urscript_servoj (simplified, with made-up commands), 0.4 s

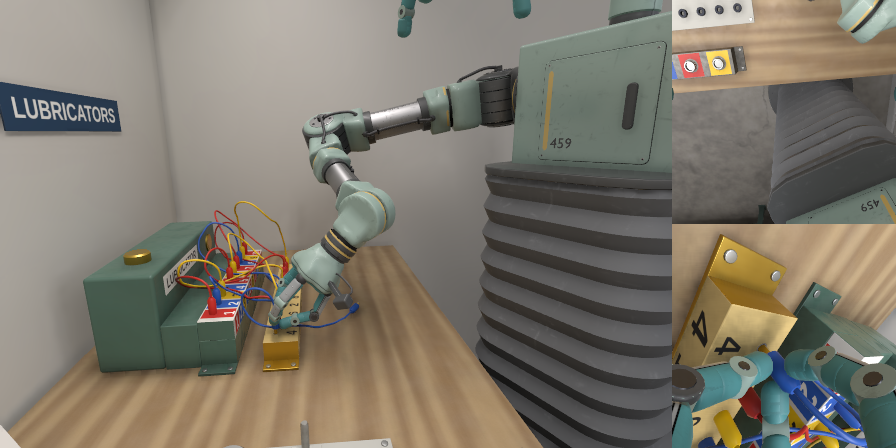R joints 79 40 -115 116 58 -101 150, 537 -254 74, 61 -29 -74, 67 -31 67, 11, tips 0 -17 146, 13 2 145, -11 -1 143. L joints 130 9 -84 85 -98 129 -53, 382 -22 519, 0 0 -100, 0 -100 0, 142, tips 0 82 147, 71 -41 147, -71 -41 147. Torso joints 476. Base. Camera 736 344 384, -46 -86 -23, -88 48 -3
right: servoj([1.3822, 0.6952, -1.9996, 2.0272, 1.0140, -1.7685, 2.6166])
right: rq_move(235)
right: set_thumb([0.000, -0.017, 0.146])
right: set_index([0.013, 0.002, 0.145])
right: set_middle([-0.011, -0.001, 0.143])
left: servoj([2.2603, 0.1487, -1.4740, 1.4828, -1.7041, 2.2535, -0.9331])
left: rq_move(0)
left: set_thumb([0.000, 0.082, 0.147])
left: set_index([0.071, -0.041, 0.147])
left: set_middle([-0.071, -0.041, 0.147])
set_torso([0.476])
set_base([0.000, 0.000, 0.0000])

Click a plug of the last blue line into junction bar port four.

right: servoj([1.3777, 0.6932, -2.0098, 2.0207, 1.0009, -1.7569, 2.6196])
right: rq_move(255)
right: set_thumb([0.000, -0.016, 0.146])
right: set_index([-0.006, -0.003, 0.134])
right: set_middle([0.005, -0.001, 0.135])
left: servoj([2.2629, 0.1471, -1.4762, 1.4766, -1.7038, 2.2562, -0.9390])
set_torso([0.475])
set_base([0.000, 0.000, -0.0003])
